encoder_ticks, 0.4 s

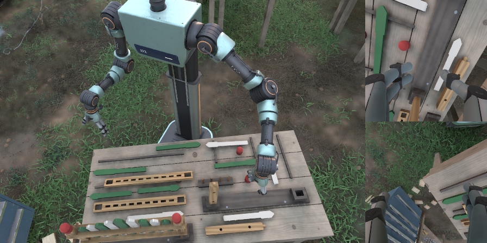R joints -6 10 109 1 -91 -90, 427 -305 181, 20 -14 -97, -2 99 -15, 126, tips 0 -75 146, 12 74 147, -12 74 147. L joints -3 56 72 57 -79 -150, 374 616 182, -2 1 -100, 71 71 -1, 48, tips 0 33 146, 12 -32 147, -12 -32 147. Torso joints 874. Base. Camera 848 559 1323, -48 -30 -82, -44 90 -8
1977,2158,3292,2065,1008,1028,126,0,-75,146,12,74,147,-12,74,147,2018,2686,2869,2697,1152,344,48,0,33,146,12,-32,147,-12,-32,147,874,0,0,2048

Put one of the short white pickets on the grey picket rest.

1970,2143,3306,2046,1002,1023,126,0,-75,146,12,74,147,-12,74,147,2015,2690,2855,2709,1163,330,48,0,34,146,12,-32,147,-12,-31,147,874,-12,22,2029
